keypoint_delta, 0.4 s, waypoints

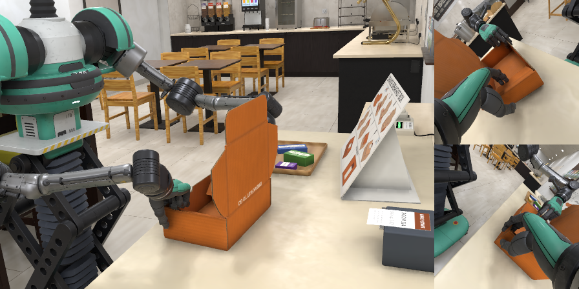R -134 452 947, 2 98 20, 21 -20 96, 10, tips 17 38 123, 26 71 125, 8 54 126, -10 44 55, -22 41 51. L 45 441 1125, -6 99 -11, 52 12 84, 57, tips 15 -18 124, 24 -89 125, 6 -90 125, -10 -40 66, -22 -39 59. Base. Camera 495, -2 28 96, 100 5 0

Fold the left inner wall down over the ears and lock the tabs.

R499512498498498510495502491t501522491i497490498m496485492r500499501l501499501 L501501498498499497503501504t500497500i500503501m500501501r500500500l500500500 B500500500
